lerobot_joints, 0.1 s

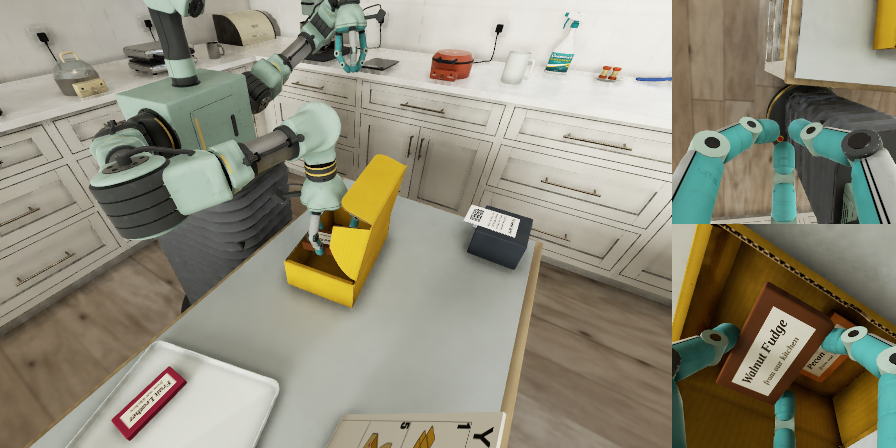R joints 104 33 -93 104 -118 110 125, 496 -133 107, 9 -1 -100, -3 100 -1, 68, tips 0 -46 147, 34 20 146, -34 21 146. L joints 149 65 -101 108 -102 135 -59, 343 330 332, 18 -19 -97, 47 -84 25, 10, tips 0 13 146, 11 -7 146, -11 -7 146. Torso joints 227. Base. Camera 726 -570 555, -34 69 -64, 90 44 -1
{"right_j1.pos": 104.0, "right_j2.pos": 32.6, "right_j3.pos": -92.8, "right_j4.pos": 104.4, "right_j5.pos": -118.1, "right_j6.pos": 109.7, "right_j7.pos": 124.5, "right_grip.pos": 48, "right_thumb_x.pos": 0.0, "right_thumb_y.pos": -46.2, "right_thumb_z.pos": 146.7, "right_index_x.pos": 33.8, "right_index_y.pos": 20.4, "right_index_z.pos": 146.1, "right_middle_x.pos": -34.3, "right_middle_y.pos": 20.8, "right_middle_z.pos": 146.0, "left_j1.pos": 148.7, "left_j2.pos": 65.4, "left_j3.pos": -100.8, "left_j4.pos": 108.4, "left_j5.pos": -102.5, "left_j6.pos": 135.1, "left_j7.pos": -59.4, "left_grip.pos": 7, "left_thumb_x.pos": 0.0, "left_thumb_y.pos": 13.0, "left_thumb_z.pos": 146.4, "left_index_x.pos": 10.7, "left_index_y.pos": -6.7, "left_index_z.pos": 146.4, "left_middle_x.pos": -11.4, "left_middle_y.pos": -6.7, "left_middle_z.pos": 146.2, "t1.pos": 227.0, "forward.pos": 0.0, "left.pos": 0.0, "turn_left.pos": 0.0}

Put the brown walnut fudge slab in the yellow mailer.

{"right_j1.pos": 102.8, "right_j2.pos": 32.4, "right_j3.pos": -93.1, "right_j4.pos": 103.9, "right_j5.pos": -118.5, "right_j6.pos": 108.9, "right_j7.pos": 124.5, "right_grip.pos": 37, "right_thumb_x.pos": 0.0, "right_thumb_y.pos": -37.7, "right_thumb_z.pos": 145.7, "right_index_x.pos": 32.3, "right_index_y.pos": 14.9, "right_index_z.pos": 146.1, "right_middle_x.pos": -32.8, "right_middle_y.pos": 15.3, "right_middle_z.pos": 146.1, "left_j1.pos": 148.7, "left_j2.pos": 65.5, "left_j3.pos": -100.8, "left_j4.pos": 108.4, "left_j5.pos": -102.4, "left_j6.pos": 135.1, "left_j7.pos": -59.4, "left_grip.pos": 7, "left_thumb_x.pos": 0.0, "left_thumb_y.pos": 12.4, "left_thumb_z.pos": 146.1, "left_index_x.pos": 11.2, "left_index_y.pos": -6.5, "left_index_z.pos": 146.0, "left_middle_x.pos": -10.9, "left_middle_y.pos": -6.5, "left_middle_z.pos": 146.0, "t1.pos": 227.1, "forward.pos": 0.1, "left.pos": 0.0, "turn_left.pos": 0.0}
